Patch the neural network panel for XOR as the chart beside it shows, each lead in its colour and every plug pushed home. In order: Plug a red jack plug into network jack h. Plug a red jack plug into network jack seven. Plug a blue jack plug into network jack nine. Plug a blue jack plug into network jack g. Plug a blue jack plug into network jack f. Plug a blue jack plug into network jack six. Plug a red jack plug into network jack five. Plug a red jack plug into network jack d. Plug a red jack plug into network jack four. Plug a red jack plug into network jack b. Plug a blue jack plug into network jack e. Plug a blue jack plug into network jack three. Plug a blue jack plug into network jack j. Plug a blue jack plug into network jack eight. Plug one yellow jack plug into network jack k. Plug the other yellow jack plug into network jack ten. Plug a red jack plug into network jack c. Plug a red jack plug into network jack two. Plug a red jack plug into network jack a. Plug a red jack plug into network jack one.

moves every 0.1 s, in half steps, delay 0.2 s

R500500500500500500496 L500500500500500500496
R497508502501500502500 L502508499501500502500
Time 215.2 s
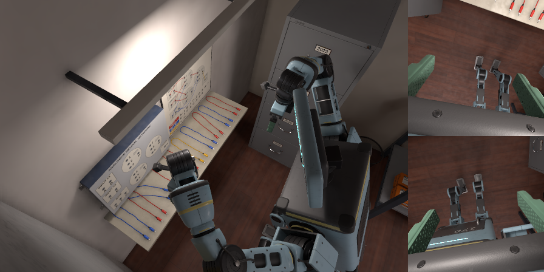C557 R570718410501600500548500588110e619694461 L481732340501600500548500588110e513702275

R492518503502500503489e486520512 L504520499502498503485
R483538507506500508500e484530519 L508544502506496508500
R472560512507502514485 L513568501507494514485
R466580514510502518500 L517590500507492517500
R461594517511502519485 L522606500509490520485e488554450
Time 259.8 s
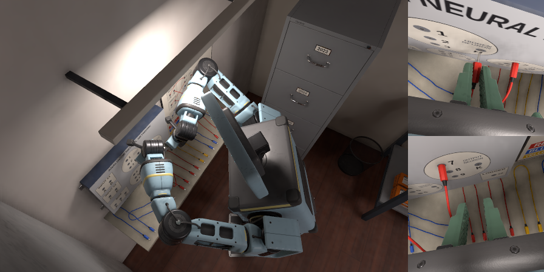C557 R457772413457587525554503584022e500713474 L429769394463587532554493584011e475722304

hold
hold
hold
L491500504
L484500509
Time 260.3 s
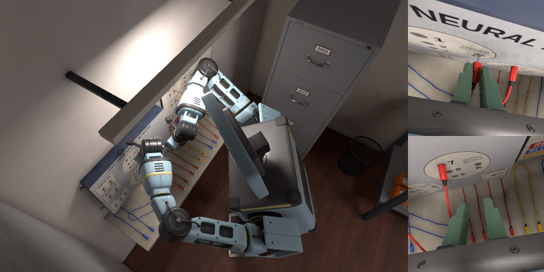C557 R457772413457587525554503584022e500713474 L428769395463588532554493584011e475723305

L479500512
L479500512
L479500512
L486500507
L494500502
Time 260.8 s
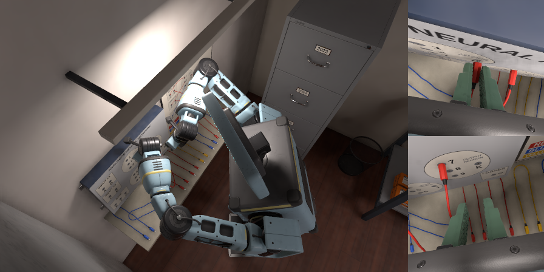C557 R457772413457587525554503584022e500713474 L426769397464588531554493584011e475724309

L501500497
L502500496
hold
hold
L502500499499500498511
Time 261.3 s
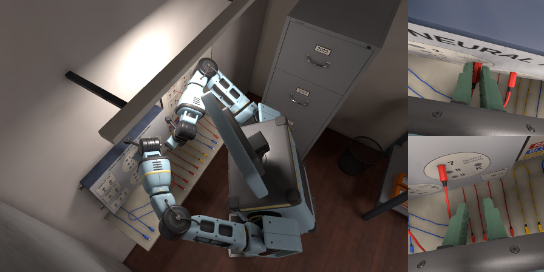C557 R457772413457587525554503584022e500713474 L426769397463587532554493584011e475724307

hold
hold
hold
hold
L503494498
L507486493500498500500
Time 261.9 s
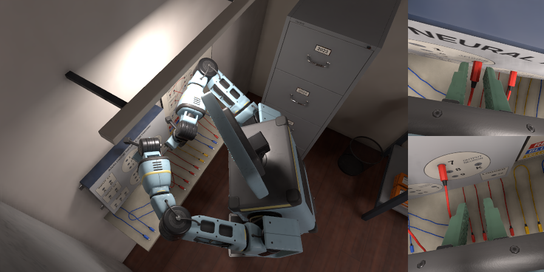C557 R457772413457587525554503584022e500713474 L426769397464588531554493584022e475724307

R503500498500502500500 L515476487500496500500
R509498496499504498500 L524468479499494498500
R522496490499508496500 L541466465495486496500
R532496483498512494500 L556468452494478492500
R542496476495516493500 L569474441492472488500
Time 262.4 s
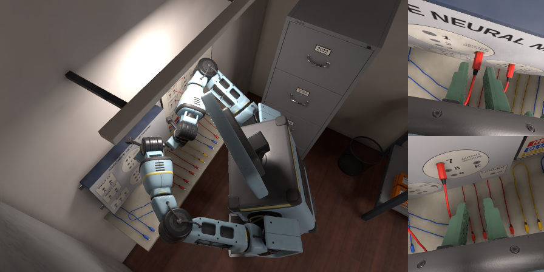C557 R458772413459587525556503583022e499712474 L430763393463588529551493586022e475720304

R550496473494520492500 L573482430491468487500
R549500469494520492500 L573496423491470487500e518464449
R542506462495518493500 L565510419494474487500
R530516455495516493500 L553528415496482491500
R520524452495514493500 L544544412495490493500
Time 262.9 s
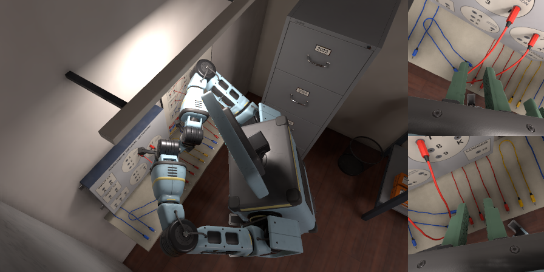C557 R470771406468591527568502573022e497709468 L449759375466593514527495596022e480710293

R515528448495512493500e472502449 L537554409
R513530445495510496500e473502443 L533556410496498498500
R513530445495510496500 L532558408496498498500
R511530446495510496500 L532558408
R511532446494510495500 L530558409496500498500e529532419
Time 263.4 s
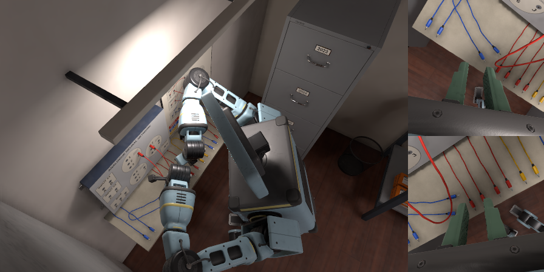C557 R476778392476593527577501564022e490709454 L460771352469595509520498598022e483713272

R509534446495512496500 L525556413e536526425
R502542450498520497500 L508548424498506501500
R491552455499530498504 L485540435499514506503
R477566463500542500500 L451532453501524512500
R466578468504554502507 L422520471505532518504
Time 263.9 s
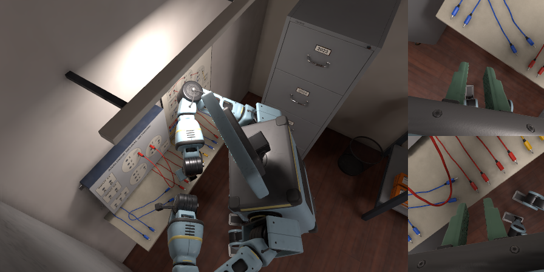C557 R478788378484595527585500552022e483713439 L466785329469595508523499597022e492722251

R457586473507564503500 L402512480507538522500
R454590476508568502503e484560438 L392510484510542522503e520530472
R452592480507564500500 L392512491512540521500
R453592481507558500500 L396516494514538520500
R457584486504546499500 L408520497511530516500
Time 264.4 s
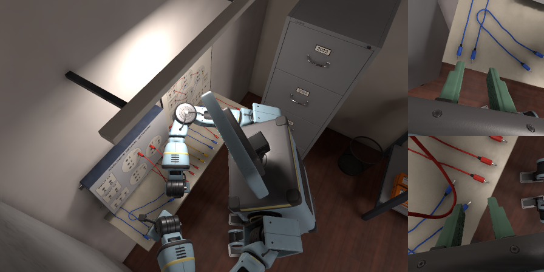C557 R468810370501593538600499500033e477728422 L443790322459587526553500585032e499732239

R463570492503534501500 L427520499509520513500
R473550496503520501500 L452516504507512510500
R484532499501508502503 L472512505506506505500
R493514500500502500500 L488506503
hold
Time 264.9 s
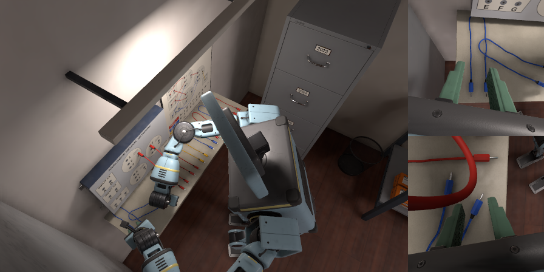C557 R458828367514591540594500467033e476745411 L423795322456579542569500572032e497739240

R500500500 L498500501
hold
hold
hold
R498512501500496500500
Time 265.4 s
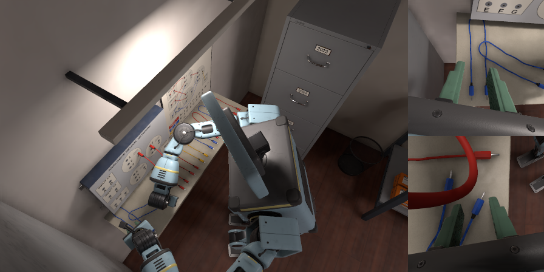C557 R458830367514591539594500467036e477747411 L422796322456579543570500572032e496740240

R498526501500492500500
R498538501500492500500
R498542501498494501500
R498534501
R500520500500498500500
